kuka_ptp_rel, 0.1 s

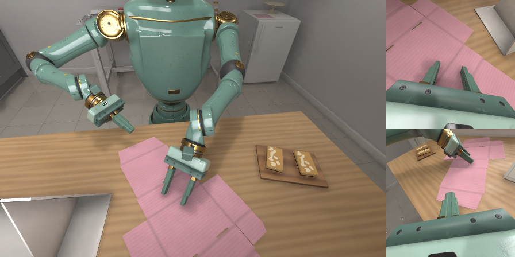R joints 40 68 -39 125 -113 36 -18, 512 -187 68, 55 69 -46, 78 -62 -1, 0. L joints 86 -5 -71 38 -131 54 -14, 741 -69 17, 52 -44 -73, -64 -77 0, 50. Torso joints 232. Base. Camera 996 -90 491, -72 17 -67, 19 98 5

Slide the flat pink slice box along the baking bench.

R: PTP_REL {A1 0.02, A2 -0.01, A3 0.01, A4 0.11, A5 -0.22, A6 0.07, A7 0.19}
L: PTP_REL {A1 -0.96, A2 4.39, A3 -1.10, A4 8.69, A5 -1.21, A6 1.68, A7 2.17}
